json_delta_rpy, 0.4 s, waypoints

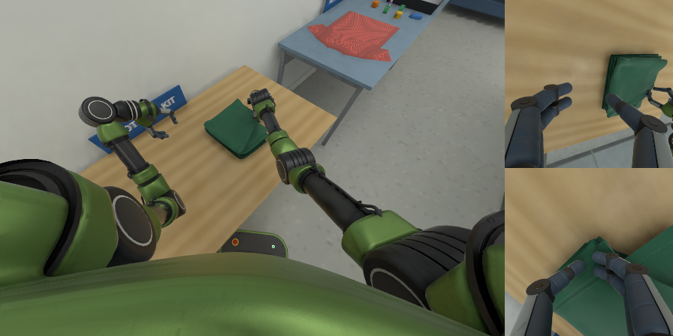R 792 66 73, 24 6 -97, -94 -23 -25, 12, tips 0 -15 145, 12 14 147, -12 14 146. L 516 397 232, 28 -19 -94, 75 -57 34, 49, tips 0 33 145, 12 -32 147, -12 -32 146. Base. Camera 97 9 773, 45 5 -89, 11 -99 0

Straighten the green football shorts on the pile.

{"right": {"position": {"x": -0.6, "y": -1.3, "z": 12.4}, "grip": 0.46, "thumb": {"thumb_x": 0.0, "thumb_y": -18.0, "thumb_z": 0.1}, "index": {"index_x": 0.0, "index_y": 28.0, "index_z": -1.4}, "middle": {"middle_x": 0.0, "middle_y": 29.7, "middle_z": -0.9}}, "left": {"position": {"x": 0.3, "y": 0.0, "z": -0.2}, "thumb": {"thumb_x": 0.0, "thumb_y": -0.1, "thumb_z": 0.0}, "index": {"index_x": 0.0, "index_y": -0.6, "index_z": -0.7}, "middle": {"middle_x": 0.0, "middle_y": -0.2, "middle_z": 0.0}}, "base": {"forward": 0.0, "left": 0.1, "turn_left": 0.0}}
